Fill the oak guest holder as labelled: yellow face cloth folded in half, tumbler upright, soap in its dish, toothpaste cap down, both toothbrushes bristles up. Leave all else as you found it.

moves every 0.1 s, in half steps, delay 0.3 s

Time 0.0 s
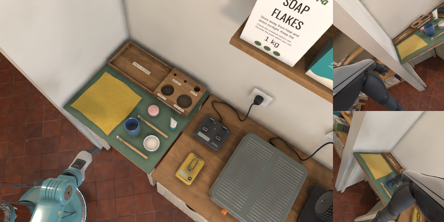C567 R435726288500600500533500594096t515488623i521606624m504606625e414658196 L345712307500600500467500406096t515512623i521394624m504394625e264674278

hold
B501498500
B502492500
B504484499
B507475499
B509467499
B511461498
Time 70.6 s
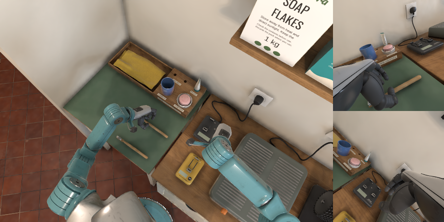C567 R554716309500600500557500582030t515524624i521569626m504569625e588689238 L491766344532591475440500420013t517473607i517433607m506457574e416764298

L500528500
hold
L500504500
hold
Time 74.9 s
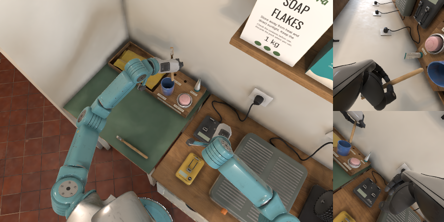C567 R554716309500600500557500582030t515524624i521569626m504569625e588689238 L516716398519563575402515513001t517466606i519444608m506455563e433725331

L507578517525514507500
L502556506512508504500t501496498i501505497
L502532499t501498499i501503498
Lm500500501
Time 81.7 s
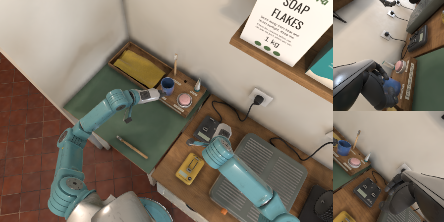C567 R554716309500600499557500582030t515524624i521569626m504569625e588689238 L496746365524590535409533476013t518472607i518434608m506456574e408747315

L449528426449478487500e460530436
L451528425449476487500
L451530425451476486500
L449530424451478486500
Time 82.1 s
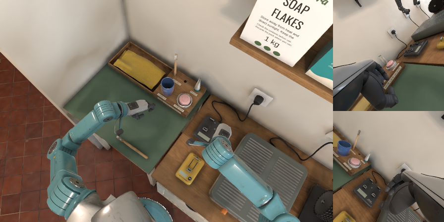C567 R554716309500600499557500582030t515524624i521569626m504569625e588689238 L485752348531595506419530450013t518472607i518434608m506456574e398753304

L450530428451478486500
L454532432455480486500
L464532446465484489500e489516411
L478528468478490494500e498512442
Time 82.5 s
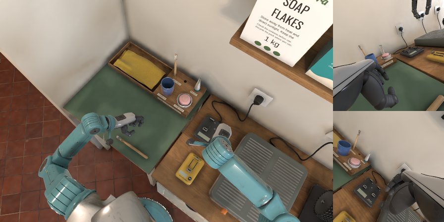C567 R554716309500600500557500582030t515524624i521569626m504569625e588689238 L475757331542588479432516428013t518472607i518434608m506456574e389758287

L492522486e501506471
L497512497
hold
hold
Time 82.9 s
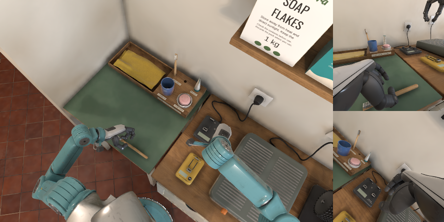C567 R554716309500600500557500582030t515524624i521569626m504569625e588689238 L467764319553577463442500418013t518472607i518434608m506456574e386762268

hold
L500510500
L502522499
L502538499
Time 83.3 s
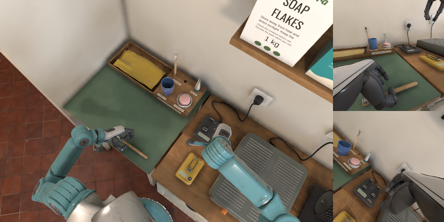C567 R554716309500600500557500582030t515524624i521569626m504569625e588689238 L467765318552577463442500418013t518472607i518434608m506456574e386762268

L500546500498500501500
L499540498
L500526500
L500512500
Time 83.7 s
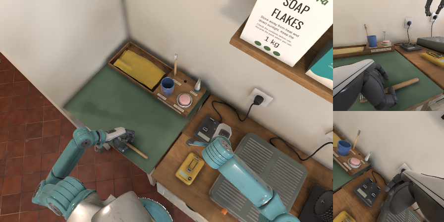C567 R554716309500600499557500582030t515524624i521569626m504569625e588689238 L467772318552577463442500418013t518472607i518434608m506456574e386763264

hold
L499508498
Lm500500503
hold
hold
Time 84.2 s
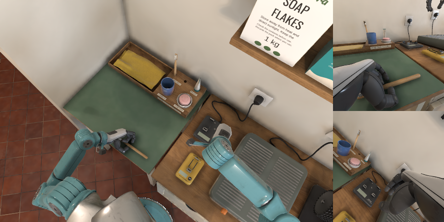C567 R554716309500600500557500582030t515524624i521569626m504569625e588689238 L468774319552577463442500418013t518472607i518434608m506456572e387763263

Lm499501503
hold
L499504498499500498500i499500500
Lt500497500i500503500
Lt500499500i500505500m500500499
